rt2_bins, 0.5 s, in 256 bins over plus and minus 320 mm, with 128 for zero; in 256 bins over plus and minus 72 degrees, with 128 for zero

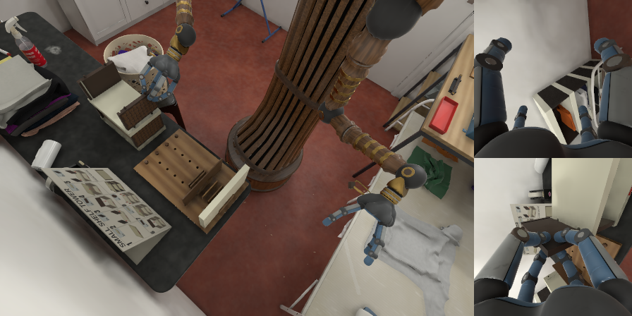R 653 -239 1005, 80 20 -57, -56 59 -58, 20, tips 0 -20 177, 18 -2 177, -2 19 177, -20 2 177. L 380 663 1000, 81 14 -57, -40 -59 -71, 195, tips 0 110 179, 110 0 179, 0 -110 179, -110 0 179. Base. Camera 823 462 1803, -34 -29 -90, -80 60 10

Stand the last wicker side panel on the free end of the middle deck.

0 129 128 124 128 128 128 249 128 128 128 128 128 128 128 128 128 128 128 128 128 128 128 128 128 128 0 128 128 128 128 128 128 128 128 128 128 128 128 128 128 128
